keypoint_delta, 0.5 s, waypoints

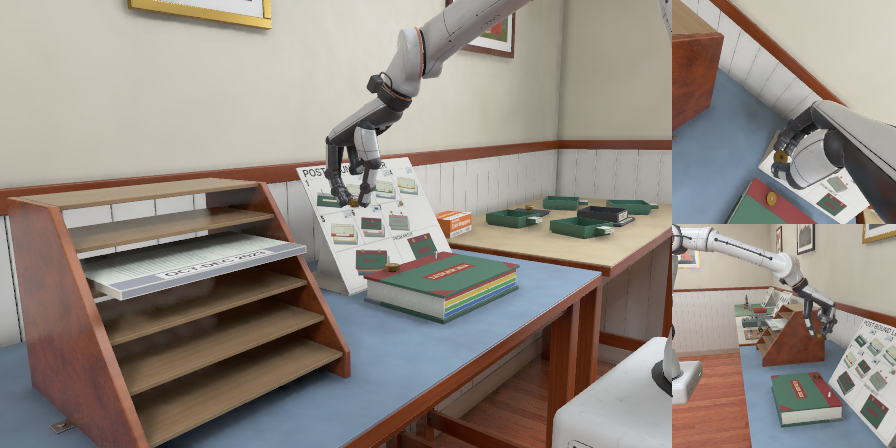R 32 133 1023, 0 100 1, -77 -1 64, 19, tips 21 45 177, 34 83 178, 9 87 178, -15 61 80, -31 59 72. Base. Camera 351, 0 18 98, 100 2 0

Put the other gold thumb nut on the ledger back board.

R622557591493499520505500477t501515496i499492498m500493497r500500500l501500501 B500500500
